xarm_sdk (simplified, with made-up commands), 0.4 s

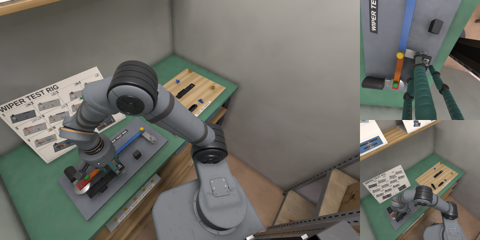R 343 315 68, 0 -1 -100, 0 -100 1, 54. Camera 10 143 732, 57 -21 -79, -35 -94 0
arm.set_servo_cartesian([342.7, 315.5, 67.7, 179.5, 0.1, -0.2])
arm.set_gripper_position(356)

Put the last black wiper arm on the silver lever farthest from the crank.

arm.set_servo_cartesian([356.5, 299.3, 118.3, 179.3, 0.2, 4.3])
arm.set_gripper_position(416)
